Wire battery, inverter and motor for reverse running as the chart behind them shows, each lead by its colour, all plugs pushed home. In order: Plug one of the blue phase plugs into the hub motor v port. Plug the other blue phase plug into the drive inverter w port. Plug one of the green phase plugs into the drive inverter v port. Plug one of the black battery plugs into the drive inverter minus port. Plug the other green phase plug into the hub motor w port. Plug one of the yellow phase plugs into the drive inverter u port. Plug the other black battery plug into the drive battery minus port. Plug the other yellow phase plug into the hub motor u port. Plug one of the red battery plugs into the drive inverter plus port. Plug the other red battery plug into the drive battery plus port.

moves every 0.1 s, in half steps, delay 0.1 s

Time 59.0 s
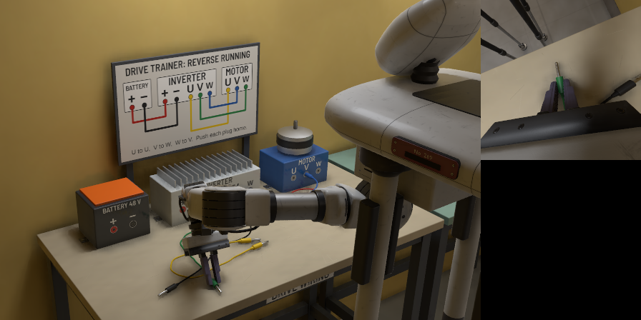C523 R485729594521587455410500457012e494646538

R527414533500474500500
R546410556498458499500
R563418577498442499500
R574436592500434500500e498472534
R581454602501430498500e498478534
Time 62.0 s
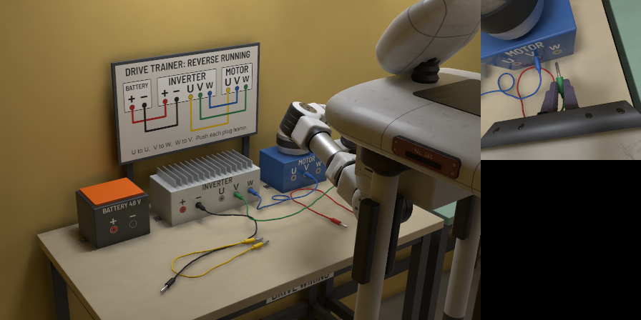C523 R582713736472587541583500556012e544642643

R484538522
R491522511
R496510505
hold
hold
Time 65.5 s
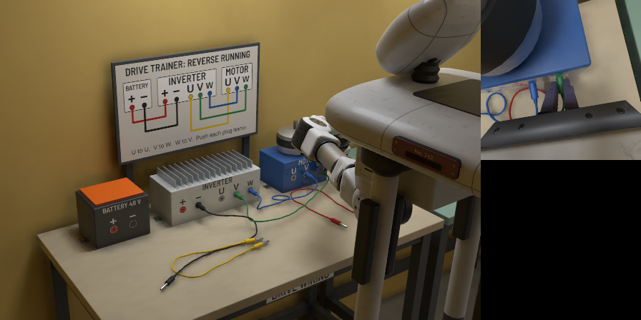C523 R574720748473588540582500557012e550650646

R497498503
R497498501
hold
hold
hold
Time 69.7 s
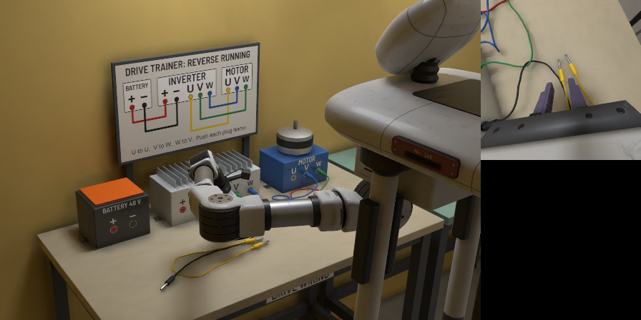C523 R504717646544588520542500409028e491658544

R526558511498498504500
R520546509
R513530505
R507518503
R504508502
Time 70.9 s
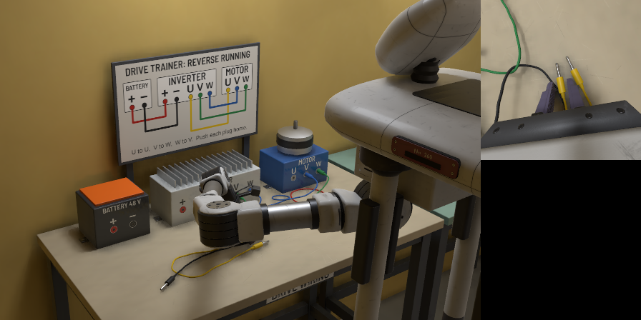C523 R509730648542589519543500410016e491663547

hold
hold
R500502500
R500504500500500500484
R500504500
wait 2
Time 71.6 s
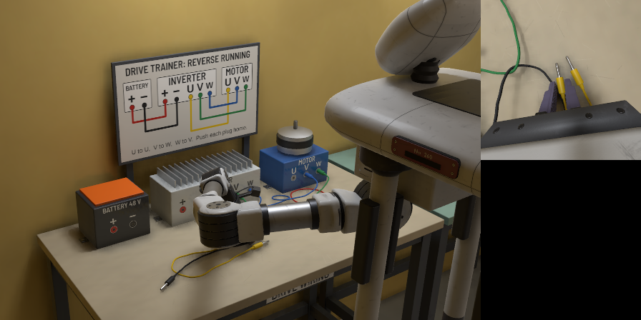C523 R509731648542589519543500410016e491663547

hold
hold
hold
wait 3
R500484500
R499462502500496500500
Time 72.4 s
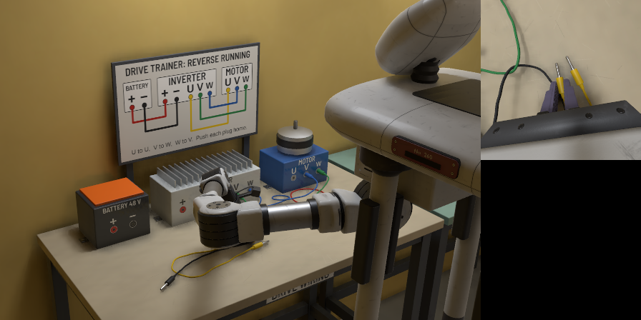C523 R509731648542589519543500410012e491663547

R496438509500486500500
R495426517500474500500
R491434531500456500500
R488450543501442498500
R485470550503434497500
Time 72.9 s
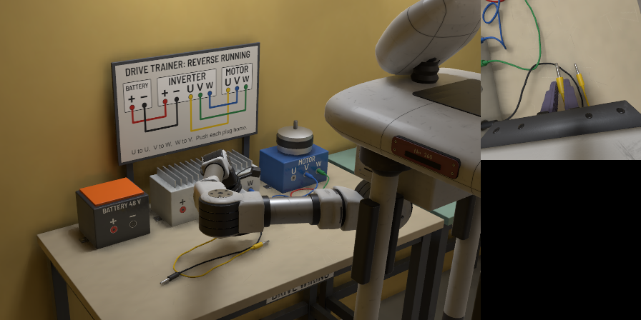C523 R508715653535589529564500423012e491652546

R484486552503430499500
R484496552503428499500
R482500551503428499500
R482502551503428499500
R482500551503428499500
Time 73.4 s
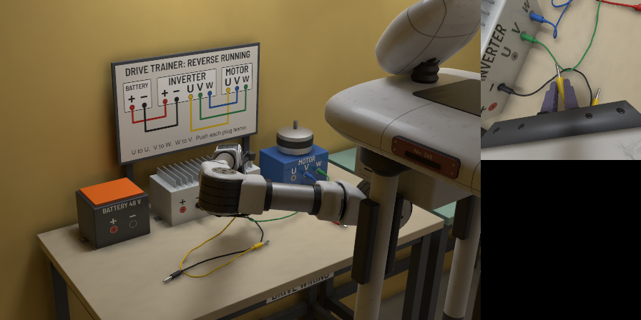C523 R503712667511588547598500478012e492639552

R483500549502430501500
R482502547502430501500
R482510542502434501500
R482518538502440501500
R483528534502454501500
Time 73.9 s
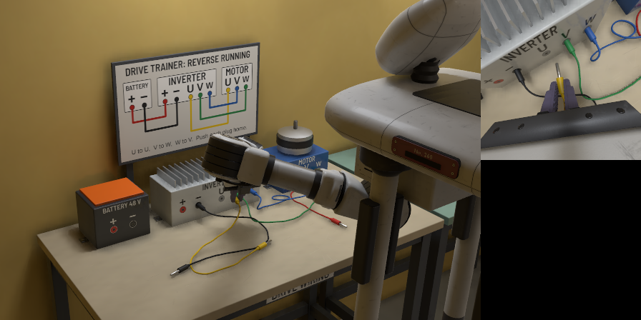C523 R498713679481587546592500540012e494632570

R486536527499470502500
R490530518499486502500
R494518508500494500500
R497508501
hold
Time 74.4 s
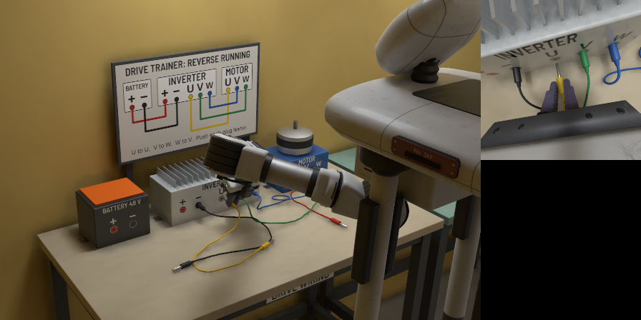C523 R495720685472587541582500557012e494636578

hold
hold
R499500502
R495498507
R494498508
R493498510
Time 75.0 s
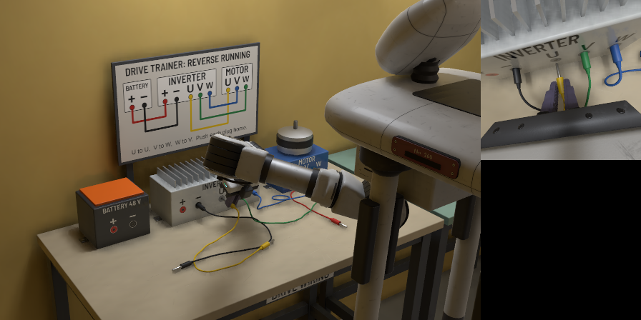C523 R495720685472587541582500557012e494637578

R493500510
R493500510
R493500510
R494500508
R494500508
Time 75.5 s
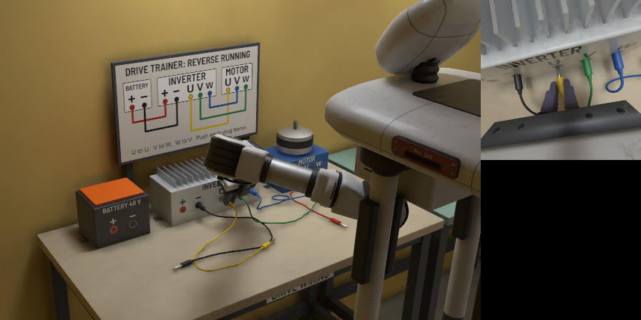C523 R493720688472587541582500557012e494637580

R493500510
R491500511
R490500513
R491500511
R491500511
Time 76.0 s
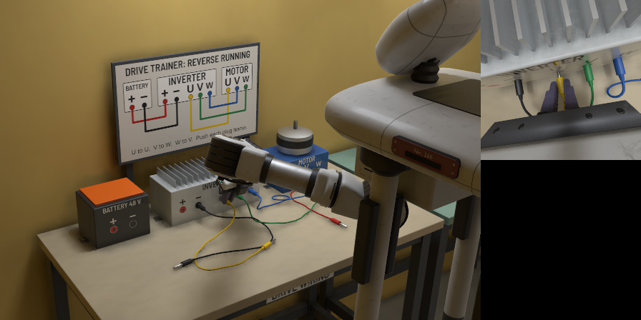C523 R492720690472587541582500557012e494638582

R489500515
R488500517
R485500520
R488500517
R489500515
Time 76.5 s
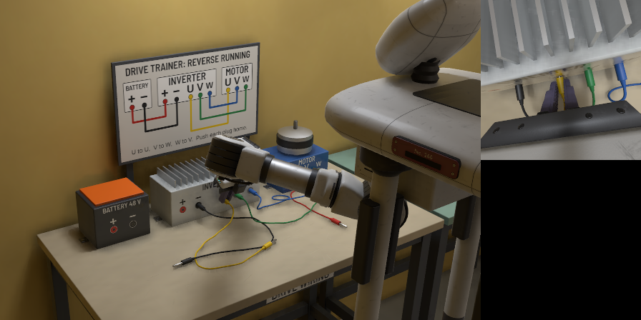C523 R490720692473587540582500557012e494639583

R491500511
R491500511
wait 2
R495500507503500503520
R497500503
R497500501
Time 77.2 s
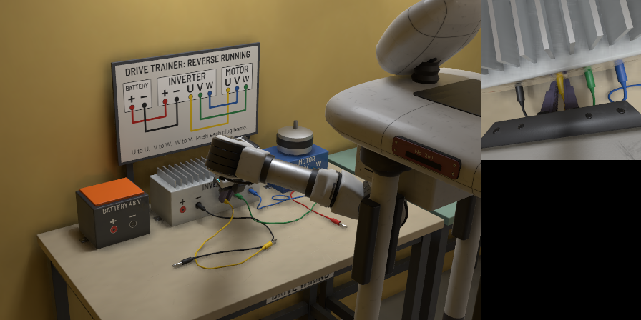C523 R490720693472587540582500557012e494639584

hold
R499500502502500501500
hold
R500500500
hold
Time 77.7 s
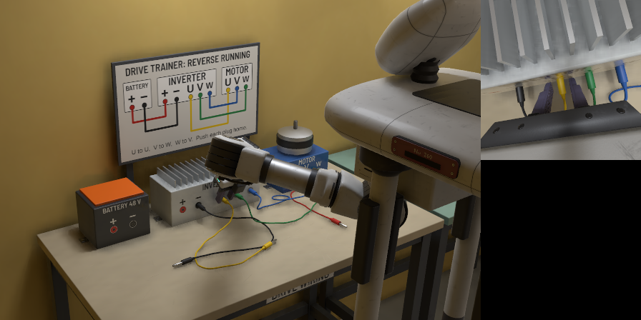C523 R490720693472587541582500557032e494639584

hold
R506484492
R510468482
R508458471500492500500
R503462458500480500500e505460474
R490472441500464500500e505458472
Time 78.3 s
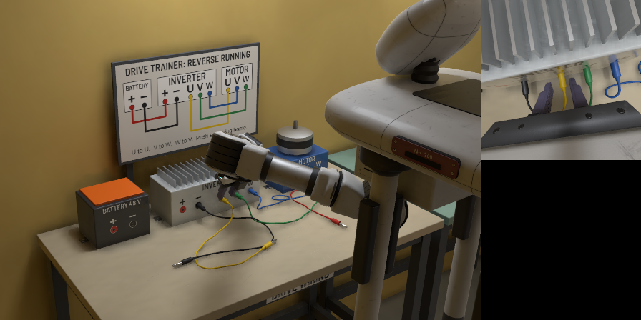C523 R491714689471587541581500558032e494635580

R477486427500448500500e497486466
R468494412500438500500e491506459
R465500404498432499500e493506465
R464500400498428499500e498492469
R463500397498428499500e502484470
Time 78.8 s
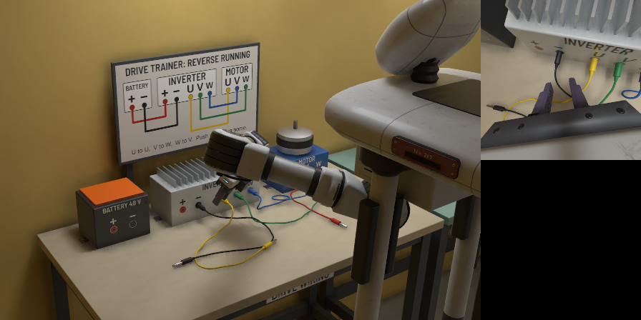C523 R486710668456587523545499589032e494631571

R461502397497428501500
R463502397497428501500e494512467
R466502401500428500500e489530459
R469506404500430500500e493526466
R474512419498436499500
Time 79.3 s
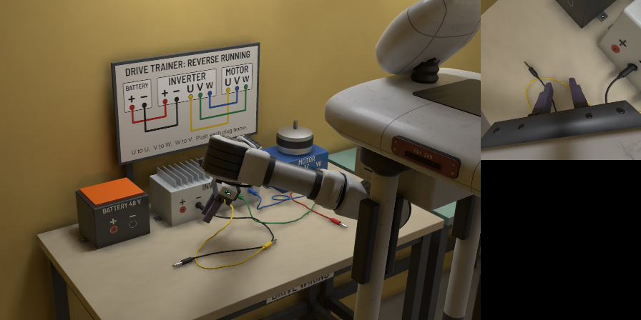C523 R476710639452587488474499596032e493633559

R480516435498446499500
R486514457498462499500
R493510475498478499500
R498506488498490499500
R500502496500496500500
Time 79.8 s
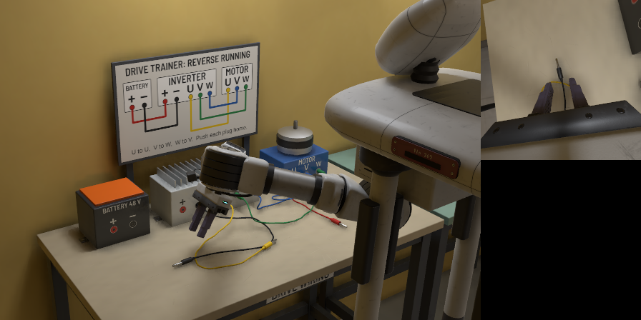C523 R472713626460587471441500581032e492635557

hold
hold
R493516497
R488534493
R482554486
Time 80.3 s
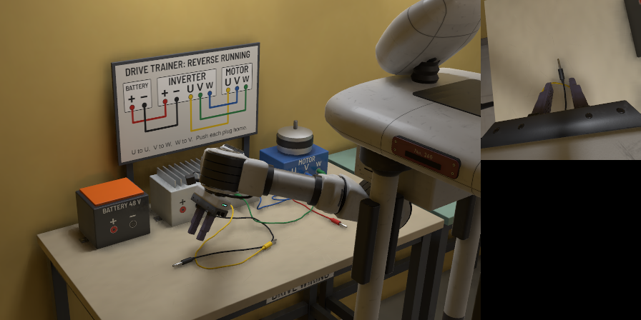C523 R471717624460587470440500580032e492637556

R479564482
R480560485
R483548488
R489532491
R495518496
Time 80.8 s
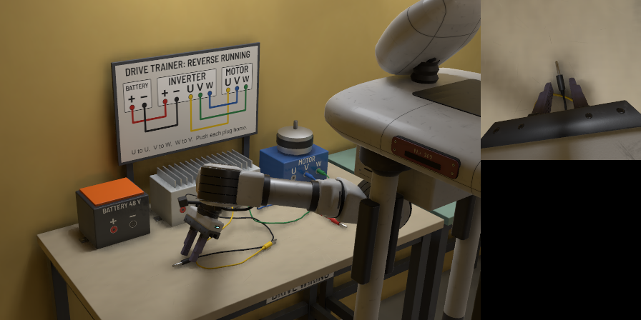C523 R466730621460587470440500580032e491644555

R498508499
hold
R498500499500500500468
hold
hold
hold
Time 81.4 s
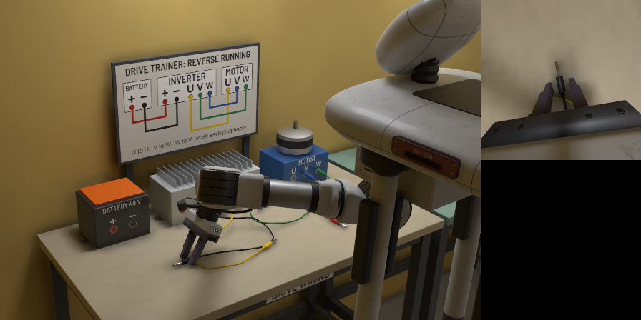C523 R466732621460587470440500580024e491645555

hold
hold
hold
hold
hold
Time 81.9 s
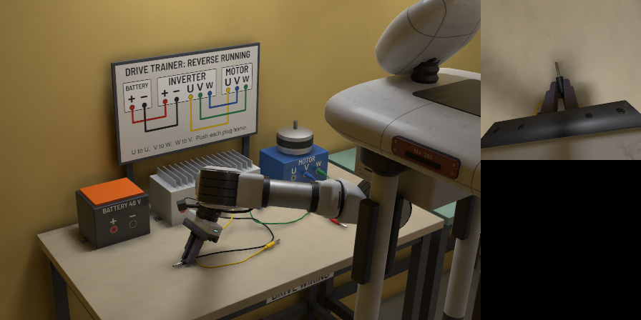C523 R465732620460587470440500580012e491645555

R500484500
R499466502500502500500
R491442505500512500500
R483426508500524500500
R472430514500540500500
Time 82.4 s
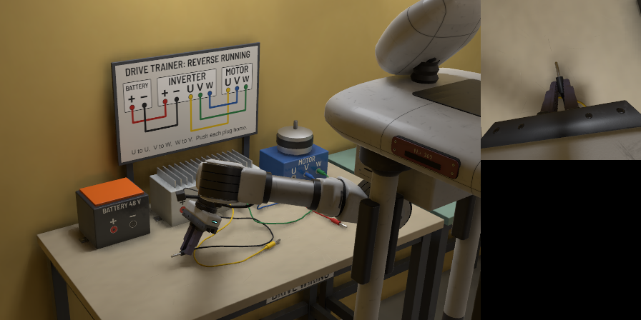C523 R464722621458587473445500583012e492641553

R461446520500554500500
R454466526500564500500
R453482528502568501500
R451492527502570501500
R453498528502570501500
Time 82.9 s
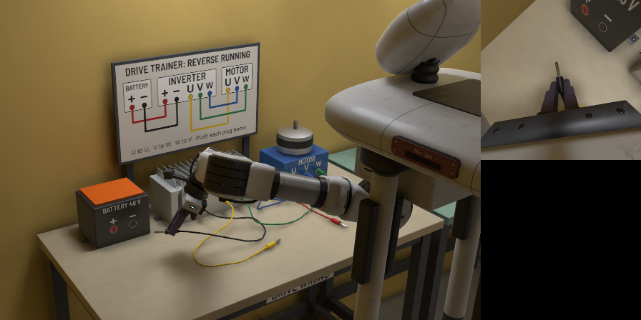C523 R452712628450587501502500600012e495633542

R453500528502568501500
R453502528502568501500
R454504526500570500500
R456504527500568500500
R461514525503560499500
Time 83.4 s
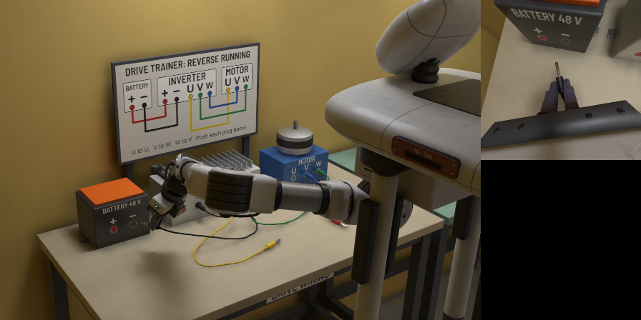C523 R440712635461587530561501579012e495639535

R467524525502552501500
R475534522500538500500
R481536520500524500500
R488530512500512500500
R495518507
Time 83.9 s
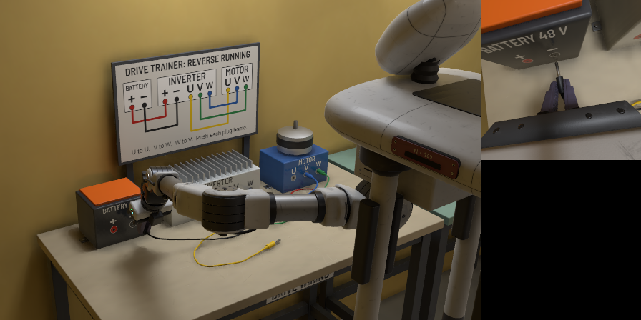C523 R433719640472587541582499557012e493649538

R499508502
hold
hold
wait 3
R497500503
R493500506
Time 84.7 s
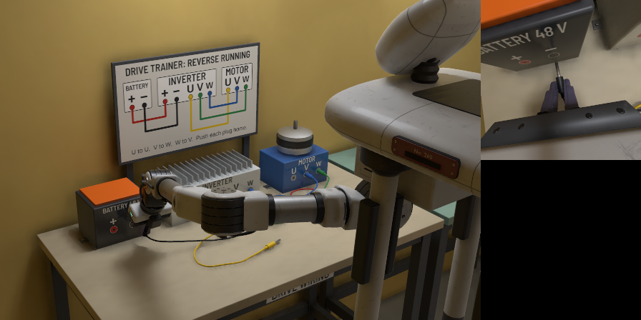C523 R433721641472587541582500557012e493651539

R492500509
R493498510
R494498508
R492500508
R492500509
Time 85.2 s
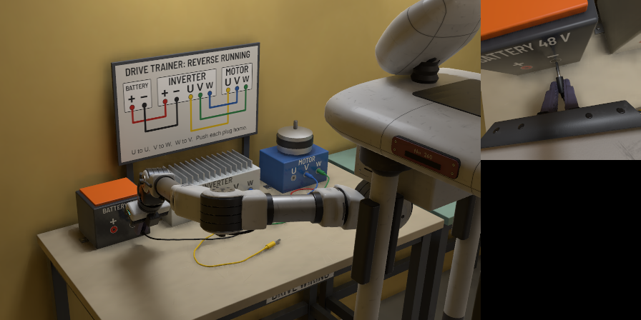C523 R431720643472587541582500557012e492652541

R493500510
R493500510
R494500508
R494500508
R493500510
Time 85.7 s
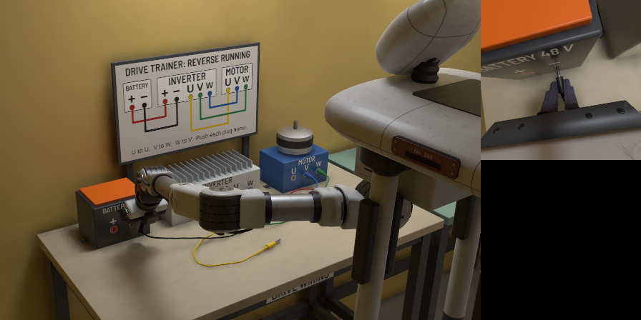C523 R429720645472587541583500556012e491652544

R491500511
R490502513
R491500511
R491500511
R489500515
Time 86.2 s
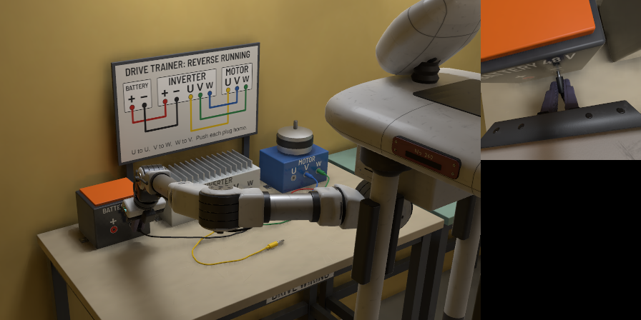C523 R428720647473587541583499556012e491653548

R488500519
R486500518503500503500
R488500517
R489500515
hold
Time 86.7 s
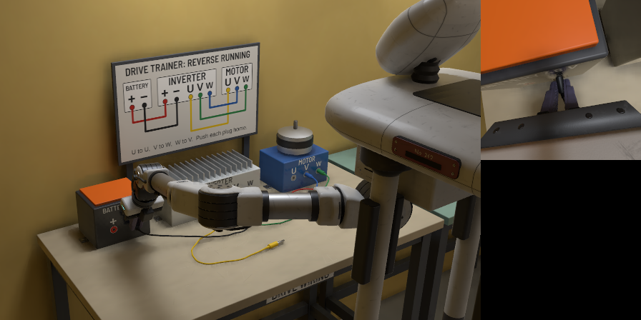C523 R427720649473587540583500556012e490654550

hold
R495500507503500503520
R497500501
hold
hold
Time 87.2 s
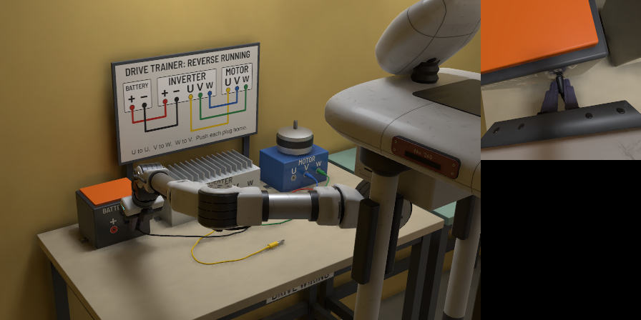C523 R426720650472587541583500556023e490654550

hold
hold
hold
hold
R505486493
R511470485
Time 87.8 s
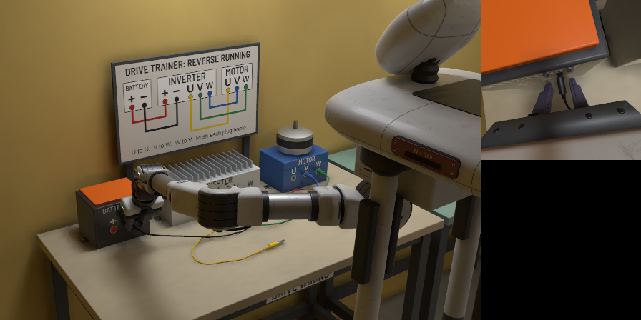C523 R426720650472587541583500556032e490654550

R524458480500506500500
R539456480500514500500
R562466483500526500500
R584480486501538498500
R605490488501550498500
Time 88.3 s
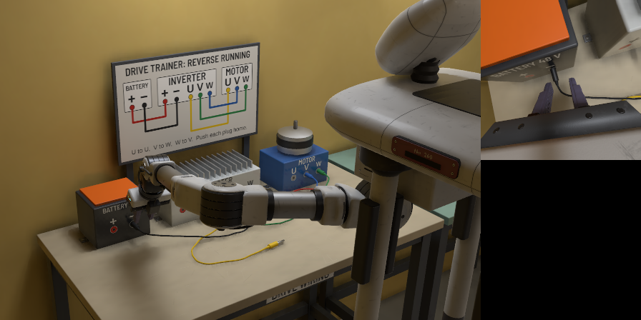C523 R438711645478586545590501544032e493648537

R621496491500556500500
R628500491500558500500
R630500490501558498500
R630500490501558498500
R631500488501558498500
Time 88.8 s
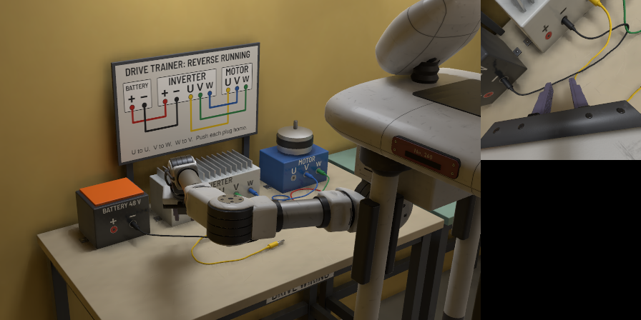C523 R467710643500587550600501500032e496651528

R631500488501560498500
R629500488498560499500
R625502488498558499500
R618504489501556498500
R600510490501552498500
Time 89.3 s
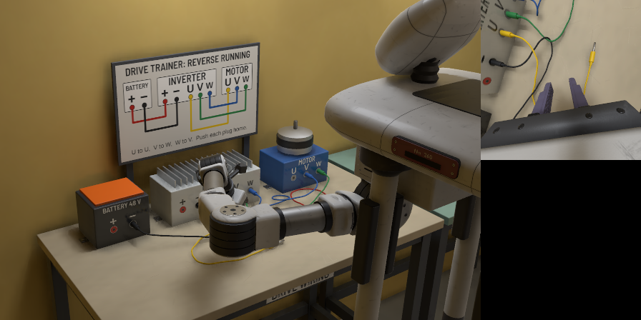C523 R501710640525587543586501449032e497654525

R577516492500544500500
R553514494498530499500
R532508496499518497500
R514504497501508498500
R504502500
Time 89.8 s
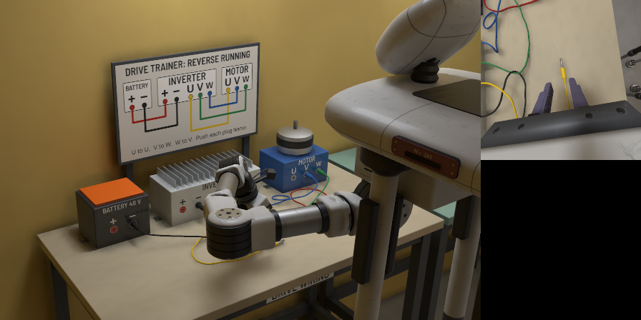C523 R520713638539586532563500422032e496659529

hold
hold
R505516504
R510534507
R519552512
